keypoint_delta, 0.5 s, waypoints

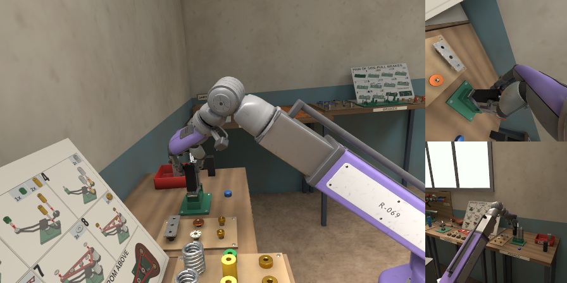R -83 242 646, 3 88 47, -100 0 6, 19, tips 15 29 122, 24 63 123, 6 63 123, -8 29 65, -17 30 56. Base. Camera 1181, -2 26 97, 100 9 0

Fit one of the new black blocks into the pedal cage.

R500510500485500501515500499t501510497i499495500m500494498r499500498l501500502 B500500500
